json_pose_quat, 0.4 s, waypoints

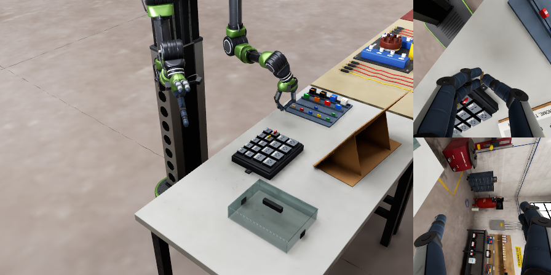R 504 -469 1259, 85 -49 -17, 15 -8 99, 126, tips 0 -75 146, 12 74 147, -12 74 147. L 433 167 941, -7 -7 -100, 69 72 -10, 0, tips 0 8 145, 12 -9 146, -12 -8 147. Base. Camera 1425 -1189 1966, -61 54 -58, 68 73 -4
{"right": {"position": [0.504, -0.469, 1.259], "rotation": [0.558, 0.662, 0.383, 0.321], "gripper": 0.126, "thumb": [0.000, -0.075, 0.146], "index": [0.012, 0.074, 0.147], "middle": [-0.012, 0.074, 0.147]}, "left": {"position": [0.433, 0.167, 0.941], "rotation": [0.020, -0.374, -0.926, 0.044], "gripper": 0.000, "thumb": [0.000, 0.008, 0.145], "index": [0.012, -0.009, 0.146], "middle": [-0.012, -0.008, 0.147]}, "base": [0.000, 0.000, 0.000]}

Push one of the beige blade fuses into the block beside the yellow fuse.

{"right": {"position": [0.504, -0.469, 1.258], "rotation": [0.558, 0.663, 0.383, 0.321]}, "left": {"position": [0.477, 0.015, 0.939], "rotation": [0.029, -0.588, -0.808, 0.042], "thumb": [0.000, -0.003, 0.140], "index": [0.012, 0.000, 0.142], "middle": [-0.012, 0.001, 0.143]}}
